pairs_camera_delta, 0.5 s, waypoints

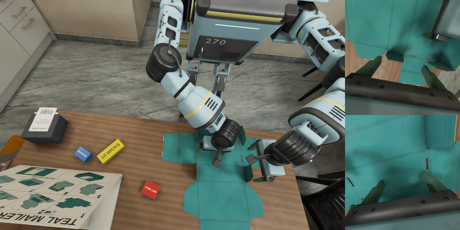R 171 160 700, -4 48 87, -100 -8 -1, 100. L 312 186 601, -6 48 88, 5 -87 48, 107. Base. Camera 1497, 4 -48 -87

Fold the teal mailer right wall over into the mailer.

R: position x=-1 y=+5 z=+9 rotation rx=+0.4 ry=+0.3 rz=+0.0 grip=+1 | L: position x=+0 y=+11 z=+2 rotation rx=-0.2 ry=+0.2 rz=-0.4 | base forward=+0 left=+0 turn_left=+0.0
